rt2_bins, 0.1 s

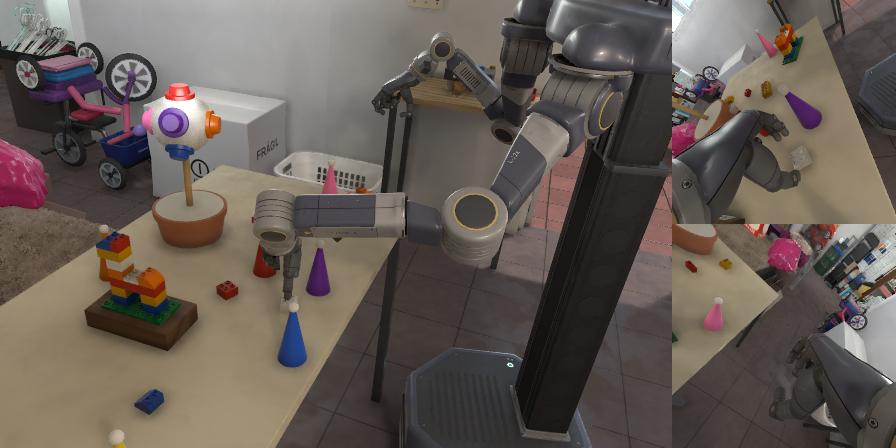R 372 -390 951, 0 0 -100, 98 -18 0, 26, tips 16 19 107, 16 75 108, 6 44 74, -10 40 66, -21 39 60. L 551 272 814, 0 0 -100, -10 100 0, 56, tips 15 -12 124, 24 -83 125, 6 -82 125, -10 -40 66, -22 -39 59. Base. Camera 407 1106 1422, 6 -87 -49, -99 -10 5

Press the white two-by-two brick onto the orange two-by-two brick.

0 128 128 128 128 128 128 186 128 128 128 128 128 128 128 128 128 128 128 128 128 128 128 128 128 127 128 128 128 105 128 128 128 128 128 128 128 128 128 128 128 128 128 128 128 128 128 128
